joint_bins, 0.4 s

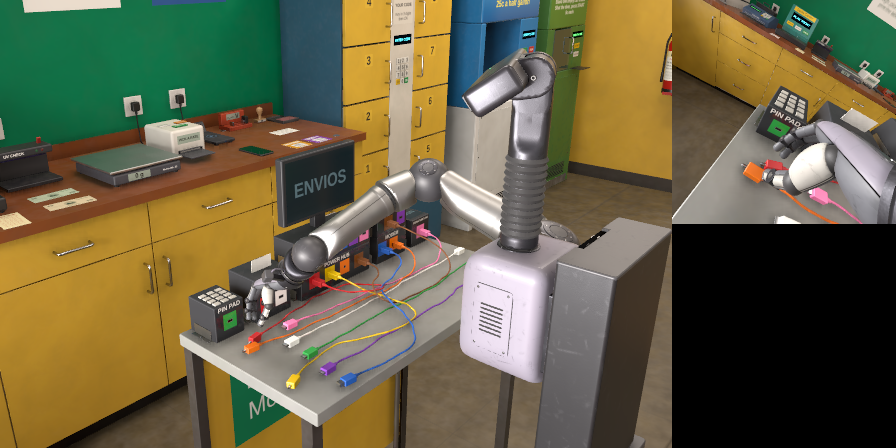R joints 112 4 59 87 69 49 -63, 555 148 925, 6 35 -94, 98 -19 -1, 25, tips 13 21 105, 20 58 106, 6 58 105, -8 34 55. Torso joints 742. Base. Camera -410 949 1617, 63 -69 -36, -74 -67 -1

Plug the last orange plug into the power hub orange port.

128 129 124 133 121 136 146 82 128 128 128 128 128 128 128 128 128 128 128 128 128 128 128 128
